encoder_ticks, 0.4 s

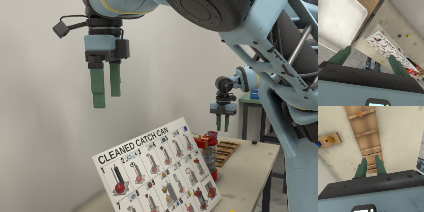R joints 106 74 -112 104 -90 76 121, 395 -443 123, 0 1 -100, -100 3 1, 25. L joints -20 129 43 98 -55 93 -125, 402 356 411, 0 0 -100, 40 -92 0, 110. Torso joints 516. Base. Camera 27 809 515, 48 -85 -21, -87 -49 -2
3256,2895,777,3232,1020,2915,3423,25,1821,3515,2534,3164,1418,3102,631,110,516,0,0,2048

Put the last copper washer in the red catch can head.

3235,2924,730,3060,1050,2850,3399,25,1823,3515,2535,3164,1418,3103,632,110,516,0,0,2048
